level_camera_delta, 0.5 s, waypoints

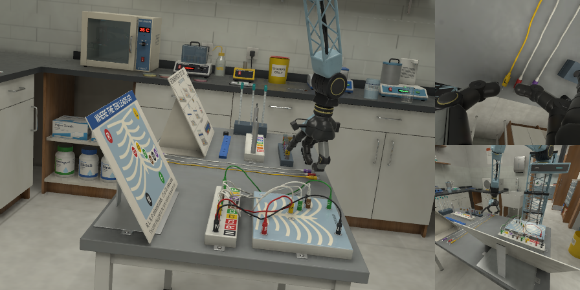R 348 452 1682, -4 99 12, -26 -12 96, 24, tips 0 -25 157, 30 124 157, 0 22 160, -30 125 157. Camera 1298, 2 24 97, 100 -9 0

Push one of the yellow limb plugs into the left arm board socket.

R500539500500501500501t500500500i500500500m500500500r500500500
